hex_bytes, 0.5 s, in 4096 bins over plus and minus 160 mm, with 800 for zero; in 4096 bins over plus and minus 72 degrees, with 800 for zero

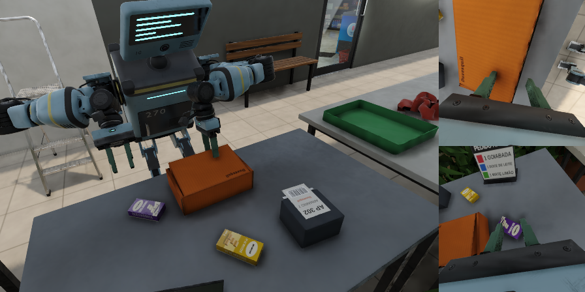R -303 413 559, 31 67 -67, -92 2 -39, 36. L -55 475 712, 10 97 -21, -43 23 87, 63. Base. Camera 572, -3 54 84, 100 6 0

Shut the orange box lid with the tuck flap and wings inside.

800800800800800800ABE7FD84D8EA8008008006E8800800800
